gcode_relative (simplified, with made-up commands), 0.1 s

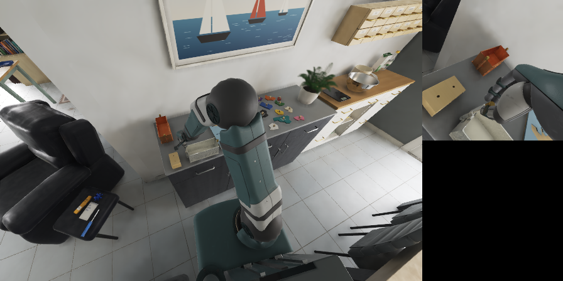R 530 213 147, 0 0 -100, 92 38 0, 13, tips 16 32 124, 21 59 125, 4 61 126. Base. Head -12 52. Camera 14 157 809, 61 -13 -78, -21 -98 0

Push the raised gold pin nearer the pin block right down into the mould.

G91 G1 X0.0 Y0.0 Z9.0 A0.0 B0.0 C0.0 S13.2
